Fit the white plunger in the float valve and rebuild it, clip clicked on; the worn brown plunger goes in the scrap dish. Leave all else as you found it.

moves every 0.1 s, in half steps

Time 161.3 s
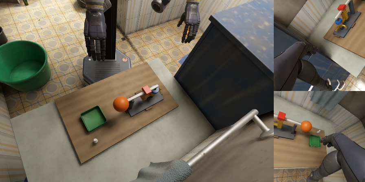C562 R482625361500600500512500401096t515488623i521606624m504606625r487607622l472604602e471629439 L581635410500600500488500599096t515512623i521394624m504394625r487393622l472396602e559642480

R498498502 L498498502
B503497500
B511489500
B521479500
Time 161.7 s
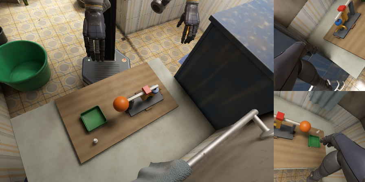C562 R481624359499600500512500401096t515488623i521606624m504606625r487607622l472604602e470629437 L579635408500600499488501599096t515512623i521394624m504394625r487393622l472396602e558642478

B530470500
B536464499
B540460499
B542458500
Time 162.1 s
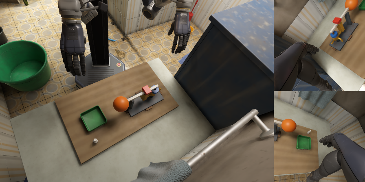C562 R466625342500600500511500401096t515488623i521606624m504606625r487607622l472604602e456629420 L565635390500600500489500599096t515512623i521394624m504394625r487393622l472396602e544642461

B540460500
B535465500
R500498506 B528472500
B519481500
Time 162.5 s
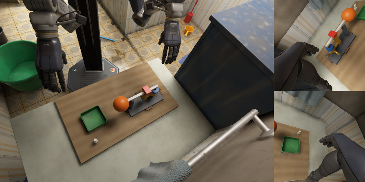C562 R453625324500600500512500401096t515488623i521606624m504606625r487607622l472604602e443629403 L552635372500600500488500599096t515512623i521394624m504394625r487393622l472396602e530642444

B509491500
hold
hold
hold
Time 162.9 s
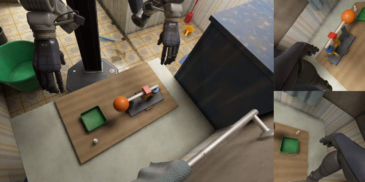C562 R452625323500600500512500401096t515488623i521606624m504606625r487607622l472604602e440629400 L551635371500600500488500599096t515512623i521394624m504394625r487393622l472396602e528642441

hold
hold
hold
hold
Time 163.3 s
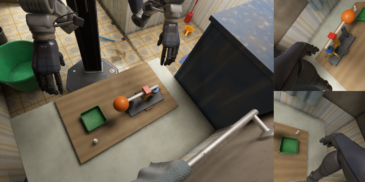C562 R451625321500600500512500401096t515488623i521606624m504606625r487607622l472604602e440629400 L550635370500600500488500599096t515512623i521394624m504394625r487393622l472396602e528642441

hold
hold
hold
hold
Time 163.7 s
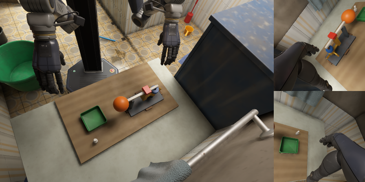C562 R451625322500600500512500401096t515488623i521606624m504606625r487607622l472604602e441629400 L550635371500600500488500599096t515512623i521394624m504394625r487393622l472396602e528642441

Li501500500r500513502l500503502
Li502500500m501500500r501546492l502524507
Li502500500m502500500r502561468l506556494
Lr502548450l507560465
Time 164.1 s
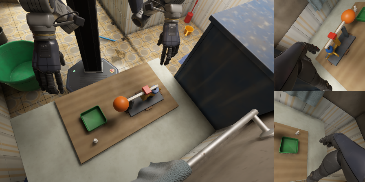C562 R451625322500600500512500401096t515488623i521606624m504606625r487607622l472604602e440629400 L550635371500600500488500599096t515512623i523395624m505394625r488450601l476440604e528642441

Lr502520459l504536454
Ll501508468
Ll500499486
Lr500500494l501499494
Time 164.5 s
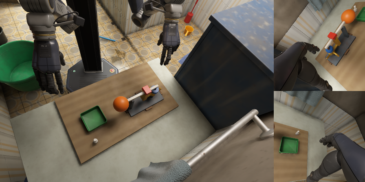C562 R451625322500600500512500401096t515488623i521606624m504606625r487607622l472604602e440629400 L550635371500600500488500599096t515512623i523394624m506394625r490460571l478461562e528642441

hold
Ri501500500r500487501l500497502 Lr500500498
Ri502500500m501500500r500460494l502476507 Lr500500499
Ri502500500m502500500r502439468l506444494
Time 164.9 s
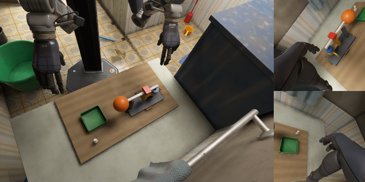C562 R451625322500600500512500401096t515488623i523605624m505606625r487577619l473588609e440629400 L550635371500600500488500599096t515512623i523394624m506394625r490460567l479461559e528642441

Rm502500500r503450451l507440465
Rr502476458l504464454
Rl501492468
Rr500500494l500501486
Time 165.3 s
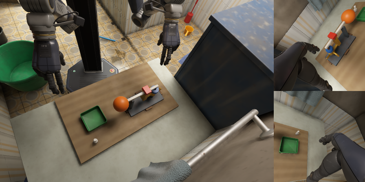C562 R451625322500600500512500401096t515488623i523606624m506606625r490539571l478539564e440629400 L550635371500600500488500599096t515512623i523394624m506394625r490460566l479461559e528642441

Rt500501501i500497501m500498500r500501494l501501494 Lt500498501i500503501m500502500
Rt500510501i500487501m500490500 L494502490500496500500t500490501i500513501m500510500
Rt500512501i500486501m500488500 L489506474500492500500t500489501i500514501m500512500
Rt500515501i501489500m500488500 L480516449500484500500t500486501i501511500m500512500
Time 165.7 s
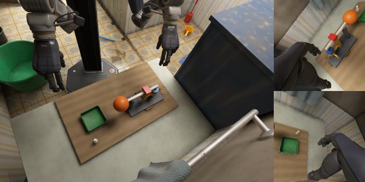C562 R451625322500600500512500401081t515498624i523592626m506596625r490540567l479539559e440629400 L549636366500600500484500599081t515502624i523408626m506404625r490460566l479461559e528642440

Rt500513500i501490500m500488500 L472524425500476498500t500496501i501499500m500501500
Rt500513500i500489500m500488500 L466528409500472498500t500481500i500508500m500509499r500499498l500500499
Rt500513500i500489500m500488500 L465530404498470500500t500497500i500504500m500505500r500499500l500500501
Rt500512500i500489500m500488500 L466530405498468500500t500500499l500500501e522488447
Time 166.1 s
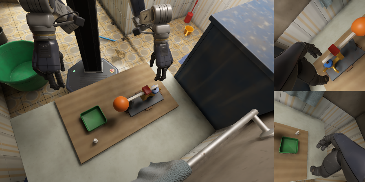C562 R451625322500600500512500401050t515515624i524579626m506581625r490540566l479539559e440629400 L542643346499600501463499593063t515490625i524414626m506412625r490459566l479461559e530642431

Rt500507499i500497499m500497499r500500499 L466528407498470498500t500505499r500500501
Rt500498500i500498500m500499500 L472522425498476498500
Rt500501500i500497500m500498500 L482514451498484500500
Rt502523495i499486498m500487497r500501498l500500499 L489506474498490500500
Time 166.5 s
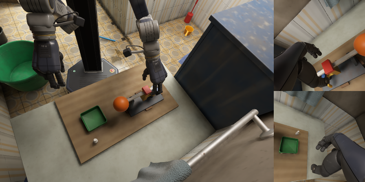C562 R451625322500600500512500401041t515519624i524574625m506576625r490540566l479539559e440629400 L537648331500600500449500586066t515494624i524413626m506412625r490459567l479461560e533639420

Rt500503500i500498500m500496500r500501500l500500501
Rr500500501l500500501
hold
hold
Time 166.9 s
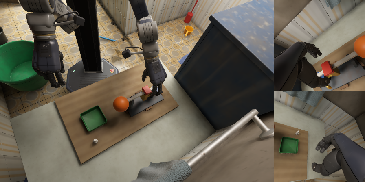C562 R451625322500600500512500401037t515521624i524573625m506573625r490540566l479539560e440629400 L537648331500600500448500585066t515494624i524413626m506412625r490459567l479461560e533639419

hold
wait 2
R496498502
R494498504 L496498504
hold
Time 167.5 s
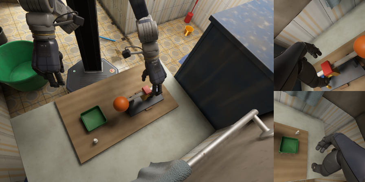C562 R451625322500600500512500401038t515521624i524573625m506573625r490540566l479539560e440629400 L536648331500600500448500585066t515494624i524413626m506412625r490459567l479461560e533639419

hold
hold
L498508500t500494500i500504500m500505500
L498518500502500500500
L498524502t500494500i500504500m501505500
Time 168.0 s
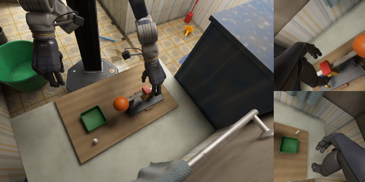C562 R451625322500600500512500401038t515521624i524573625m506573625r490540566l479539560e440629400 L536650331500600500448500585059t515490624i524416626m506416625r490459567l479461560e532640420

L498528502t500495500i500504500m501505500
R498498502 L498526502t500496500i500505500m500505500
L498518502t500496500i500505500m500505500
L498510502t500496500i500505500m500505500
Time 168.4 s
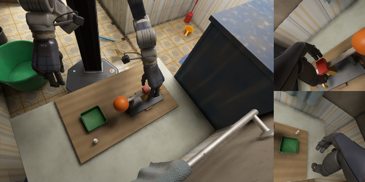C562 R451625322500600500512500401038t515521624i524573625m506573625r490540566l479539560e440629400 L536655331500600501448499585048t515485624i524421626m506421625r490459567l479461560e529642422

Li500506500m500505500
Lt500496500i500506500m500505500
Li500506500m500505500
Lt500496500i500506500m500505500
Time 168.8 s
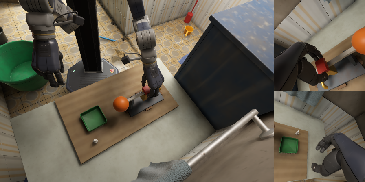C562 R451625322500600500512500401038t515521624i524573625m506573625r490540566l479539560e440629400 L537656331500600501448499585039t516481624i524427626m506427625r490459567l479461560e529642422

Lt499500500i500502500m500501500
Lt501483496i499510497m500508497r500500498l500500498
L496496502t503465489i498518495m499516494r500500497
L498490502t505455480i497524491m499522490r500500497l501500497
L498482502t505456481r500500497
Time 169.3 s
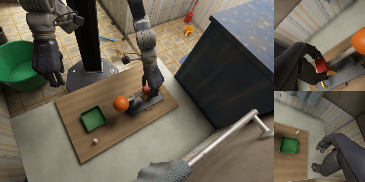C562 R451625322500600500512500401038t515521624i524573625m506573625r490540566l479539560e440629400 L536656331500600501448499585034t515478624i524429626m506429625r490460564l479460558e529642422

L498474502t505455480i497526491m499524490r500500497l501499498e518490491
L498470502r500500497l500500498e522486489
L498480502r500500497l500500498e516490489
L498484502
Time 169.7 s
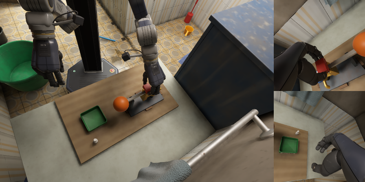C562 R451625322500600500512500401038t515521624i524573625m506573625r490540566l479539560e440629400 L536651331500600500448500585033t515478624i525430625m507430625r490460561l479460555e532640420

Lt506454479m498523490r500499497l500499498
L498496502
hold
Lt507454479r500499498l500499498
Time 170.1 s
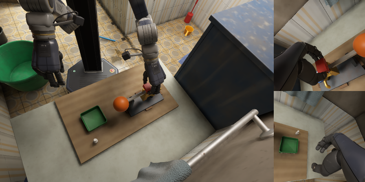C562 R451625322500600500512500401038t515521624i524573625m506573625r490540566l479539560e440629400 L536650331500600501448499585033t515478624i525430625m507430625r490459558l479459553e533639420

R500500502 L498496502t506457481i496523492m498521491
R514504501500498500500 L494490510t505464487i496519495m499518494
R532510503500494500500 L489486523t505469490i497517496m499515495r499499499
R560518505500490500500 L478506551t504473492i498516496m500513496
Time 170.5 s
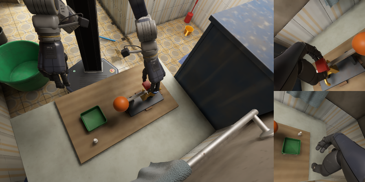C562 R456627322500600500515500401038t515521624i524573625m506573625r490540566l479539560e441629401 L535648335500600500448500585034t516478624i524429626m506430625r490458556l478458551e532640421

R582524506500486500500 L467532574t503475493i499515496m499512496
R574522507500488498500 L467534568t502477494i498514496m499511496
R556516503498490498500 L474526553t501478495i498513497r500499500
R548516502498492498500 L478522545t501479495m500510497e398518535
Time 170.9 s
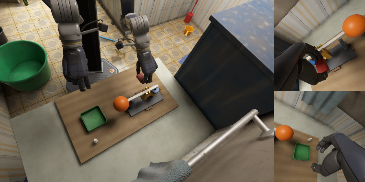C562 R472631323500600500523500403038t515521624i524573625m506573625r490540566l479539560e442629403 L529655348500600500448500585035t516480625i523430626m506430625r490457556l478458551e511648433

R546516502500492498500 L478522541t501480495i499511497m500508497
R550516504500492500500 L482530537m500508498e330492506
R556516503500490500500 L482542537e336474506
R560518503500490500500 L480552539t501481496e369464516
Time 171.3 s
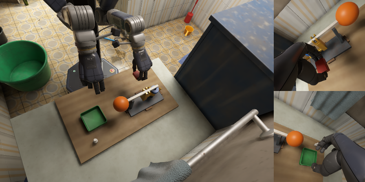C562 R484635323499600501530501405038t515521624i524573625m506573625r490540566l479539560e443627403 L526663356500600500448500585035t516479624i523430625m506430625r490457556l478458551e477646436

R570522505500488498500 L486566533i499511498e403464521
R588526506498486498500 L491590520t500481496e431468517
R600530505498484500500 L494596508e459478512
R602530503500484500500 L498582504e480490507
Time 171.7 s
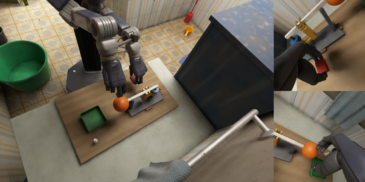C562 R502641323499600500539500408038t515521624i524573625m506573625r490540566l479539560e447623402 L524680360500600501448499585035t515480624i523430626m506430625r490457556l478458551e461639440

R600530503500484498500 L498558502
R596530504498484498500 L496536500
R574530505498486498500 L498516502
R540532502500490498500 L498504502
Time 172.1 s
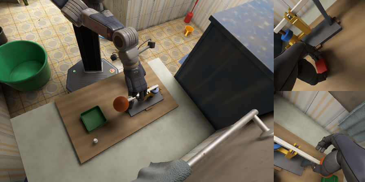C562 R523649324499600500550501414038t515521624i524573625m506573625r490540566l479539560e452615397 L524689360500600500448500585035t515480624i523430626m506430625r490457556l478458551e460639441

R514524501500494498500
R502510500
hold
hold
hold
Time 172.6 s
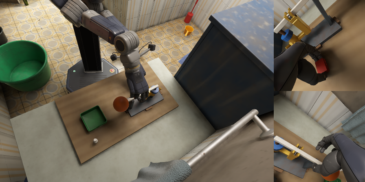C562 R524652324500600500552500415038t515521624i524573625m506573625r490540566l479539560e452615396 L524689360500600501448499585035t515480624i523430626m506430625r490457556l478458551e460639441

R498508502t500505500i500495500m500495500 Lt501490498i500505499m500504499
R498520500500498498500 Lt499500500i500501500m500501500
R498528498t500505500i500494500m500495500 Lt500502500i500499500m500499500
R498530498t500504500i500494500m500495500 Lt500503500i500497500m500497500
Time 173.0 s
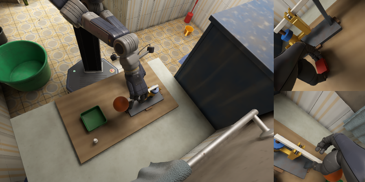C562 R525656323500600500553500415028t515525624i524568626m506568625r490540566l479539560e451616396 L524689360500600501448499585038t515481625i524429626m506429626r490457556l478458551e460639441

R498526500t500503500i500494500m500495500 Lt500503500i500496500m500496500
R498520502t500503500i500494500m500495500 Lt500507500i500490500m500492500r500501502l500501501
R498510502t500504500i500494500m500495500 Lt500512500i500481499m500486500r500500504l500500503
Rt500504500i500494500m500495500 Lt500509500i500481499m500487500r500501504l500501503
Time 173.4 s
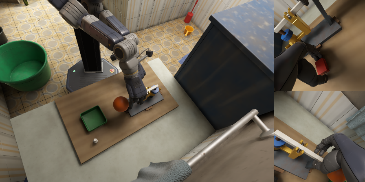C562 R525660323500600500553500415019t515528624i524561626m506563625r490540566l479539560e450617396 L524689360500600501448499585049t515487625i524422626m506423626r490458557l478459552e460639441

Rt500504500i500494500m500495500 Li500490499m500491500r500503504l501503504
Rt500504500i500494500m500495500 Li500501500m500494500r500502504l501502504
Rt500502500i500497500m500495500 Lr500501505l501501504
Rt500499500i499499499m500495500
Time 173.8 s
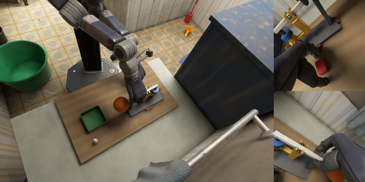C562 R525660323501600500553500415010t515531625i524555626m506556626r490540566l479539560e450617396 L524689360500600501448499585068t515494625i524411625m506411625r490460564l479461558e460639441

Rt500504499i499496498m500499499 Li500502500
Rt501512497i499493498m500497498r500500498l500500498 Lr500500501l500500501
R498496502t501519494i498491497m500495496r500500497
R498486502t501520493i498490496m500493496r500500497l501500497e506494506 Lm501500499
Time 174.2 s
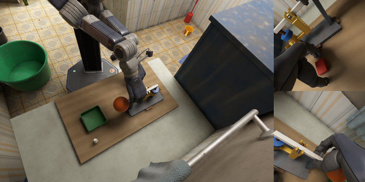C562 R525660323500600500553500415008t515532625i524554626m506555625r490540565l478539559e450617396 L524689360500600501448499585067t515494625i524413625m506411625r490460566l479461559e460639441

R498474502t501519494i497489496r500500497
R498464502r500500497l501501498 Lm500501500
R494458502r500500497l501500498
R476454501r500500497l500500498 Lm500501501
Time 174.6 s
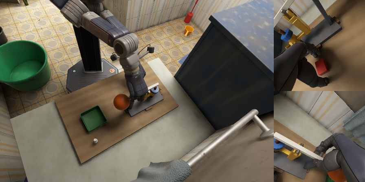C562 R524653323500600500553500415007t515533624i524554626m507556625r490540561l479540556e452615397 L524689360500600501448499585067t515494625i524413625m506412625r490460566l478461559e460639441

R452456500 L498496502m500501500
R424472500t503518494m499492497r500501497l500500498 L498486502
R402490499 L498470502
R394500497r500501498l500501498 L498450500500506500500
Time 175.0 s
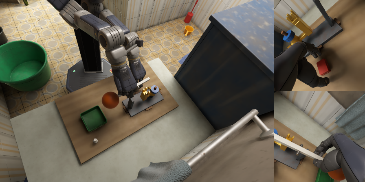C562 R512647323501600500553499415007t515533624i524554626m507556625r490540558l479540553e447623401 L524687360500600501448499585066t515494625i524413625m507412625r490460566l478461559e460639441

R392500497e463542518 L498434500500514500500
R394500497 L498418502500520500500
R394500499i498490496m499492496r500501499l500501499 L502406500500526500500
R392500499 L510404492498530500500
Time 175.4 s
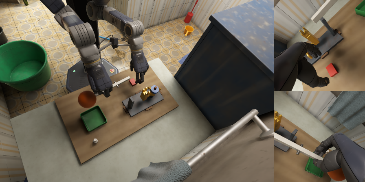C562 R486647322501600500553499415007t515533624i524554626m507555625r490541557l478541552e438632404 L524669360500600500461500592066t515494625i524413625m506413625r490460566l478461559e469643440

R394500497 L521412483498530500500
R400500497r499501499 L537432470500530500500
R404500498e472518501 L552454460502530500500
R402500499e474514501 L566474451500528502500
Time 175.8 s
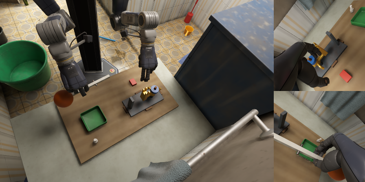C562 R466647322501600500553499415007t515533624i525554626m507556625r490542556l478542551e430638405 L530655354501600500480500598066t515494625i524413625m506413625r490460566l478461559e503649434

R398498499e472514495 L574488445500528502500e643472475
R394498499e472512491 L570502447498528500500e611468479
R392500497e473510489 L562516453498526500500
R394500497e477508487 L539526468498520500500
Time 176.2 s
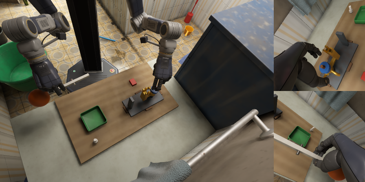C562 R441648321501600500553500415007t515533624i525554626m507556625r490542556l478542551e423641404 L547654342500600501505499600066t515494625i524413625m506413625r490460566l478461559e528642429

R402500499e481504483 L515530487498514500500
R422500502 L502520498
R448498500500500502500 L498506502
R474498501 L498500502498500498500
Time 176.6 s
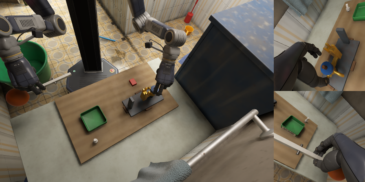C562 R424648321500600500553500415007t515533624i525554626m507556625r490542556l478542551e420642401 L549659340500600501511499599066t515494625i524413625m506413625r490460566l478461559e529642428

R492498502t504518494r500501500 L500500502
hold
hold
L498510502t500498500i500503500m500502500
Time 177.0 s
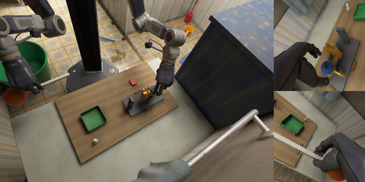C562 R423648321500600500553500415007t516533624i525554626m507555625r490543556l478542551e420642401 L549659340500600500511500599066t515494625i524413625m506413625r490460566l478461559e529642429

L498522502t500496500i500506500m500505500
L498530500t500496500
L500532500t500496500i500505500m500505500
L500530502t500496500i500505500m500505500
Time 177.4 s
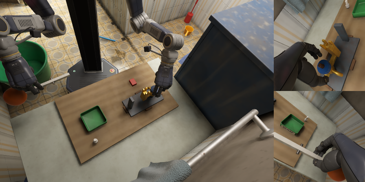C562 R423648321500600500553500415007t516533624i525554626m507555625r490543556l478542551e420642401 L550665339500600500511500599057t515490625i524419625m506418625r490460566l478461559e526644430

L498522502t500496500i500505500m500505500
L498510502500500500500t500496500i500505500m500505500
Lt500496500i500505500m500505500
Lt500496500i500505500m500505500
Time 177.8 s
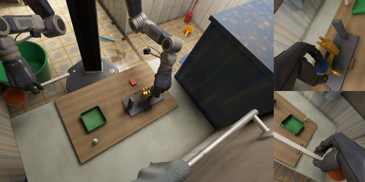C562 R423648321500600500553500415007t516533624i525554626m507555625r490543556l478542551e420642401 L550669340500600500511500599045t515485625i524425625m506424625r490460566l478461559e524644430

Lt500496500i500504500m500505500
Lt500495500i500501500m500505500
Lt500495500i500499500m500499500
L498498502t500495500m500499500
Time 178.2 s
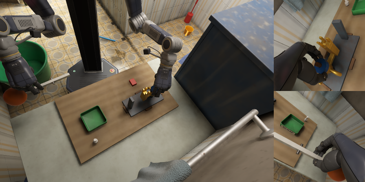C562 R423648321500600500553500415007t516533624i525554626m507555625r490543556l478542551e420642401 L550669339500600500511500599038t515480625i524427625m506427625r490460566l478461559e524644430

Lt500493499i500504500m500505499
Lt502478494i499512497m499513496r500500497l501499498
R498500500 Lt503471490i498516496m499516494
Lm500515495r500500497l501500497
L500498502500492500500t502470490i498515496m500515495r500500497l501500498
